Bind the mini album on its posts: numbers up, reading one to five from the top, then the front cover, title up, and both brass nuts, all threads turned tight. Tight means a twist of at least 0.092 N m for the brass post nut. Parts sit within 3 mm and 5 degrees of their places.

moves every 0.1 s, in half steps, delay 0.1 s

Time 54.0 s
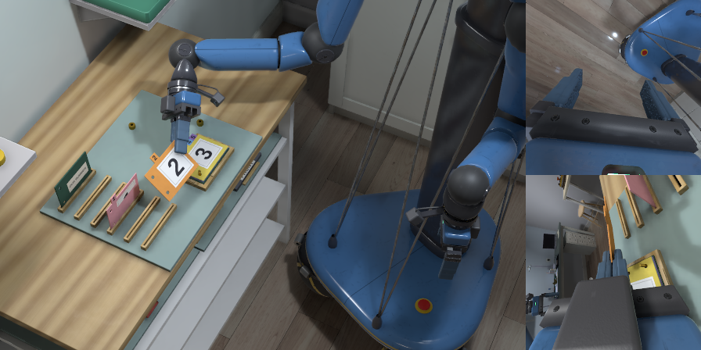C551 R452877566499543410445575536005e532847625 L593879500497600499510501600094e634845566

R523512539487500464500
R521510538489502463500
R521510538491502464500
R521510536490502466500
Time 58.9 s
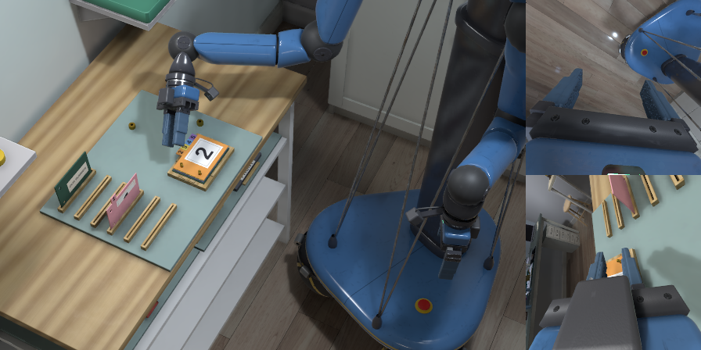C551 R447881574491549413429558540027e532847626 L593879500497600499510501600094e634845566

R464496462516500535500
R463496464516500535500
R467496466517498534500
R467496469516498531500
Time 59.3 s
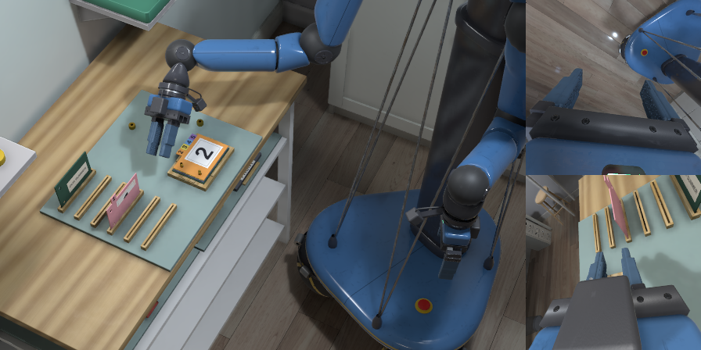C551 R439880566478556420416532545027e531847624 L593879500497600499510501600094e634845566

R471496471515498530500
R473496475514498527500
R478498478512498523500
R488498486506498513500
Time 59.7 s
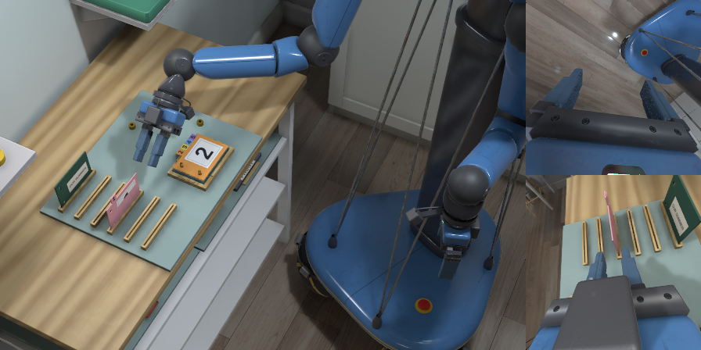C551 R432879560467559426411507545027e529846621 L593879500497600499510501600094e634845566

hold
hold
hold
R497506493
R493514484
